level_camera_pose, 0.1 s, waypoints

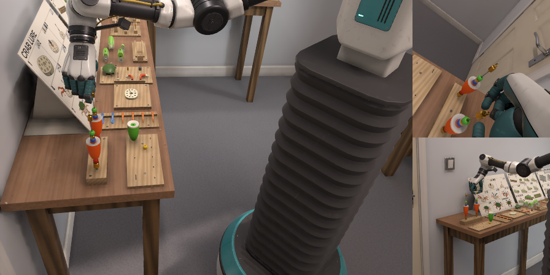R -250 508 761, 0 100 0, 11 0 -99, 10, tips 17 29 106, 18 65 107, 7 43 74, -10 40 66, -22 39 60. Base. Camera 691, 6 62 78, 100 -10 0
R438627440500600500511500401010t500500500i500500500m500500500r500500500l500500500 B500500500

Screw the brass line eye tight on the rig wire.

R438627440500600500510500401010i500499500r500501500l501500499
